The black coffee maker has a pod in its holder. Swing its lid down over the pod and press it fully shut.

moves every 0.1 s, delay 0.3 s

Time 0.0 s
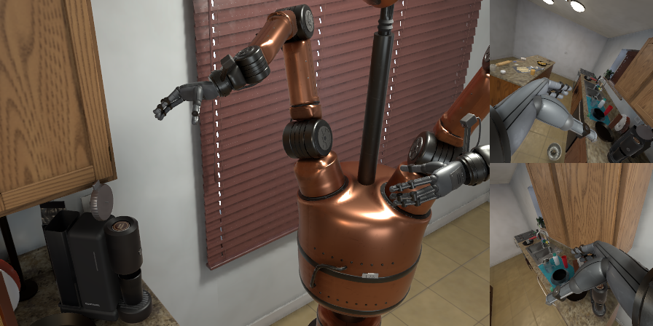C529 R459622516460553425411498545081t513490603i518589604m503590605r489590602e532594610 L573633464414531540543501590081t513510603i518411604m503411605r489410602e649595535

hold
R498502501502500500500
R495506502504500500500
R489513503508501499500
R483521505514502499500
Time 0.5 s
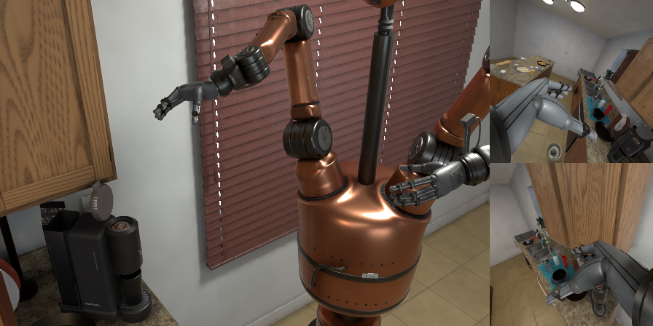C529 R459622517460554425411497545081t513490603i518589604m503590605r489590602e532594609 L573633464414531540543501590081t513510603i518411604m503411605r489410602e649595535

R477528506518502499500
R473533508522502499500
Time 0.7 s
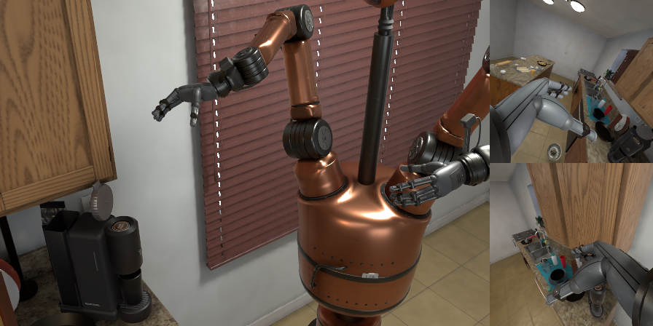C529 R457625517460558429411495546081t513490603i518589604m503590605r489590602e531594608 L573633464414531540542501591081t513510603i518411604m503411605r489410602e649595535

R471536509523503499500
R471537509523503499500
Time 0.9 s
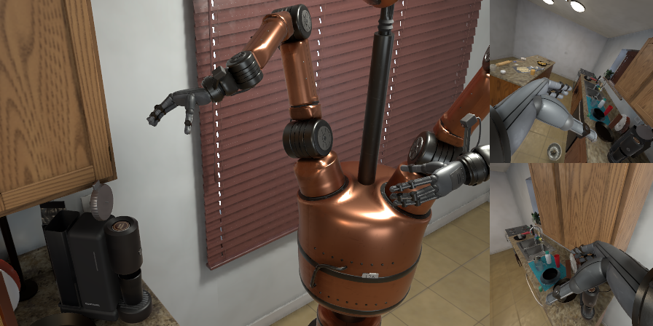C529 R452631519459567438412489546081t513490603i518589604m503590605r489590602e528593604 L573633464414531540542501591081t513510603i518411604m503411605r489410602e649595535

R472537510523503499500
R472537510523503499500
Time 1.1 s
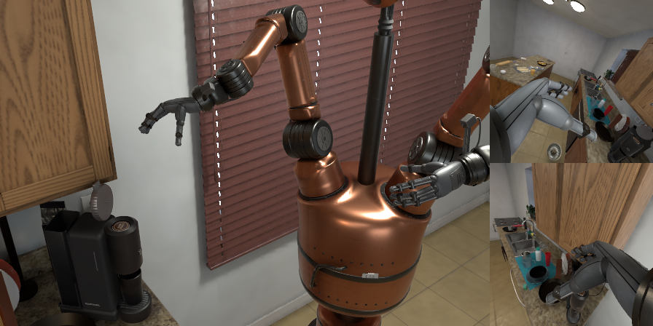C529 R446640521459577451413482545081t513490603i518589604m503590605r489590602e524593599 L573633464414531540542501591081t513510603i518411604m503411605r489410602e649595535

R471537510524502499500
R471537511523502499500
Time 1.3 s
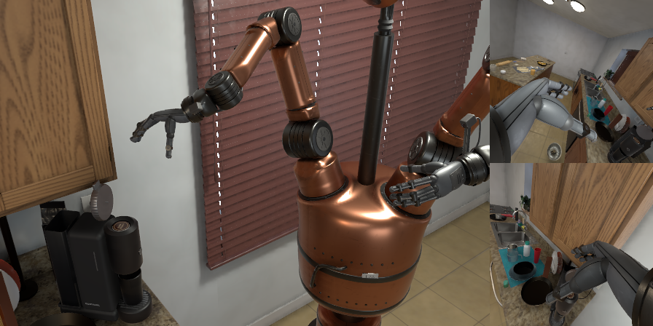C529 R439648524459585466413475543081t513490603i518589604m503590605r489590602e519593592 L572633464414531540542501591081t513510603i518411604m503411605r489410602e649595535

R474535511521503499500
R477531510519502499500
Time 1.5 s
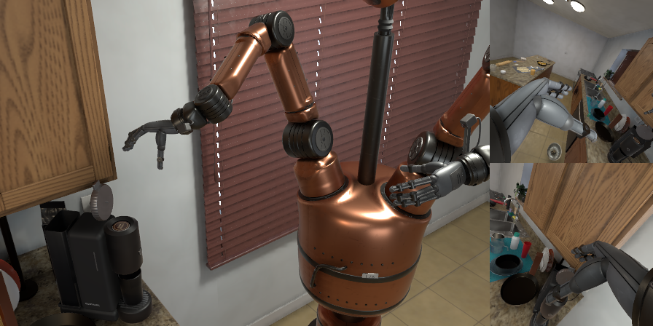C529 R433656526459589483414468539081t513490603i518589604m503590605r489590602e513595586 L573633464414531540542501591081t513510603i518411604m503411605r489410602e649595535

R483523507514502499500
R489515505509501500500
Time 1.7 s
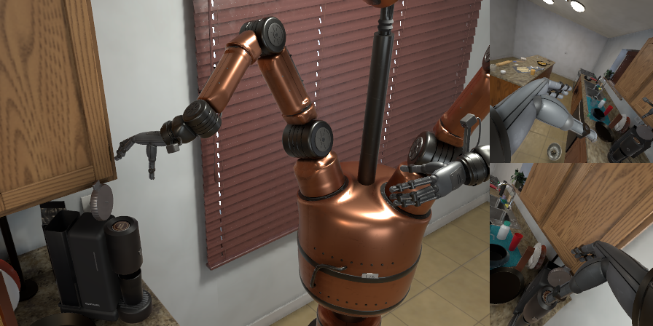C529 R427664529459591498414462535081t513490603i518589604m503590605r489590602e507597579 L572633464414531540542501591081t513510603i518411604m503411605r489410602e649595535

R494508503505500500500
R498502502502500500500
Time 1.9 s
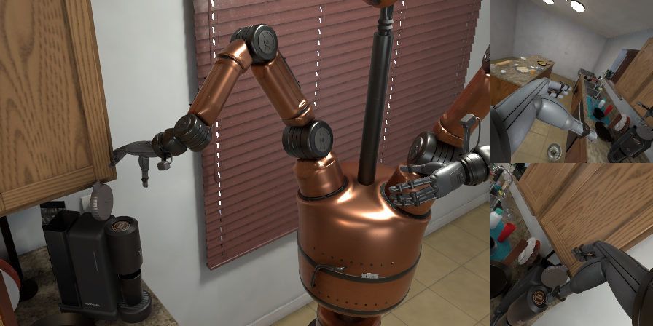C529 R423670531460591510414459532081t513490603i518589604m503590605r489590602e502600575 L572633464414531540542501591081t513510603i518411604m503411605r489410602e649595535

hold
R501499500
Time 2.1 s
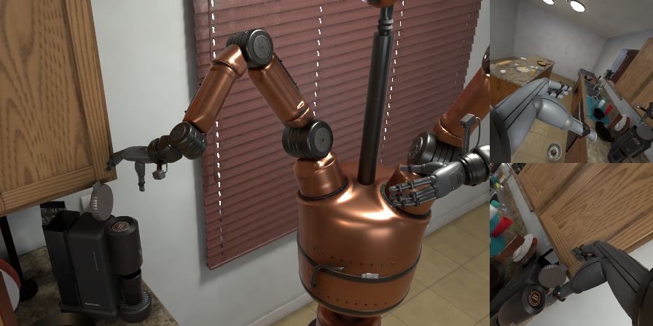C529 R421672532460591514414458530081t513490603i518589604m503590605r489590602e501601573 L572633464414531540542501591081t513510603i518411604m503411605r489410602e649595535

hold
hold
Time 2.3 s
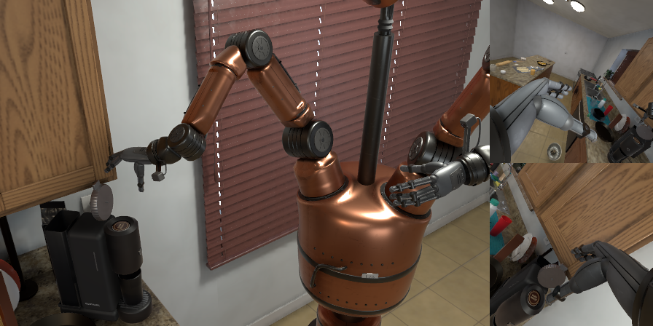C529 R421672532460591514415458530081t513490603i518589604m503590605r489590602e501601573 L573633464414531540542501591081t513510603i518411604m503411605r489410602e649595535

R496504501
R490510502
R482518504
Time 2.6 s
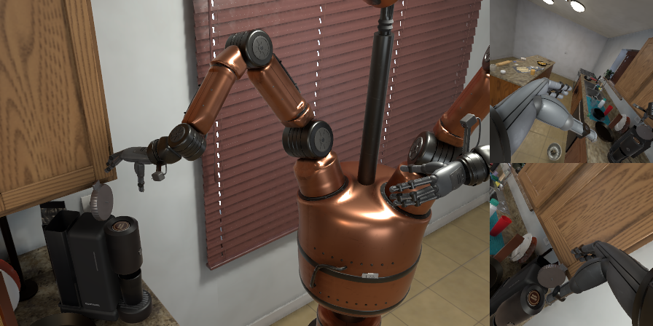C529 R422672532460591514414458530081t513490603i518589604m503590605r489590602e501601573 L572633464414531540542501591081t513510603i518411604m503411605r489410602e649595535

R475525505
R472528505
